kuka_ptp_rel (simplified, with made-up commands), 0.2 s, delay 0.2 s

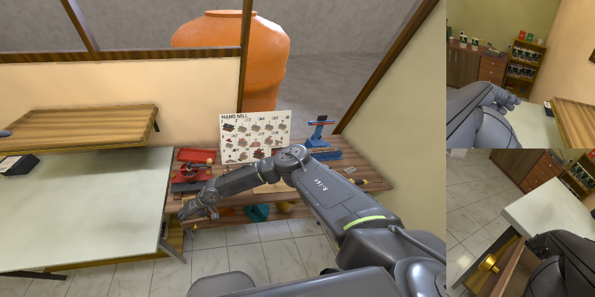R joints 70 12 -120 84 89 -21 -24, 386 80 58, -2 -1 -100, -5 100 -1, 81, tips 12 -20 99, 18 96 101, 4 94 104, -10 94 99, -24 87 86. L joints 13 142 -4 142 -111 78 6, 399 423 550, 79 25 -56, 30 -95 0, 81, tips 13 10 103, 18 -89 104, 3 -89 105, -11 -90 102, -24 -88 86. Torso joints 846. Base. Head -9 46. Camera 133 -9 738, 69 -11 -72, -15 -99 0

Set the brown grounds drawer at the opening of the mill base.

R: PTP_REL {A1 -0.03, A2 -0.14, A3 0.06, A4 -0.17, A5 0.11, A6 -0.08, A7 -0.08}
R: SET_ring({ring_x -0.2, ring_y -2.3, ring_z 1.0})
L: PTP_REL {A1 0.05, A2 -0.04, A3 -0.11, A4 -0.02, A5 -0.06, A6 -0.04, A7 -0.04}
